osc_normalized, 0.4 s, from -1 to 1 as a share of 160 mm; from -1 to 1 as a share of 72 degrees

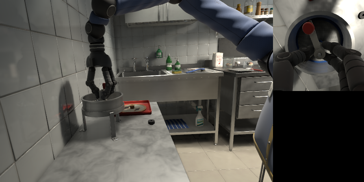R 759 5 986, 0 0 -100, -100 -1 0, 12, tips 0 -19 176, 15 16 177, -15 15 178. Camera 345 583 1147, 39 -89 -22, -92 -39 -5

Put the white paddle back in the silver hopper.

[0.001, -0.001, -0.038, 0.000, 0.000, 0.000, 1.00, 0.000, 0.000, 0.000, 0.000, 0.000, 0.000, 0.000, 0.000, 0.000]
